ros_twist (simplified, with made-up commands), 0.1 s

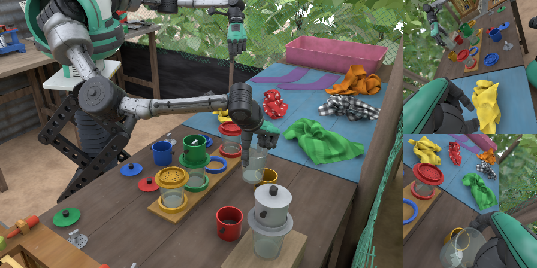R 559 -401 150, -1 -1 -100, 60 80 -1, 61, tips 15 8 124, 24 83 125, 6 84 125, -10 43 56, -22 42 51. L 507 196 221, 0 0 -100, 0 100 0, 5, tips 15 -32 124, 15 -61 125, 6 -44 74, -10 -40 66, -21 -39 60. Base. Camera 470 -1146 649, -6 86 -51, 100 6 -1

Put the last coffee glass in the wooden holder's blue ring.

right_twist: {linear: {x: -0.147, y: 0.182, z: -0.010}, angular: {x: 0.04, y: -0.01, z: 1.09}}
right_gripper: {position: 0.046}
right_thumb: {thumb_x: 0.000, thumb_y: 0.000, thumb_z: 0.000}
right_index: {index_x: 0.000, index_y: 0.000, index_z: 0.000}
right_middle: {middle_x: 0.000, middle_y: 0.000, middle_z: 0.000}
right_ring: {ring_x: 0.000, ring_y: 0.000, ring_z: 0.000}
right_little: {little_x: 0.000, little_y: 0.000, little_z: 0.000}
left_twist: {linear: {x: 0.000, y: 0.000, z: 0.000}, angular: {x: 0.00, y: 0.00, z: 0.00}}
left_gripper: {position: 0.005}
left_thumb: {thumb_x: 0.000, thumb_y: 0.000, thumb_z: 0.000}
left_index: {index_x: 0.000, index_y: 0.000, index_z: 0.000}
left_middle: {middle_x: 0.000, middle_y: 0.000, middle_z: 0.000}
left_ring: {ring_x: 0.000, ring_y: 0.000, ring_z: 0.000}
left_little: {little_x: 0.000, little_y: 0.000, little_z: 0.000}
cmd_vel: {linear: {x: 0.000, y: 0.000}, angular: {z: 0.00}}
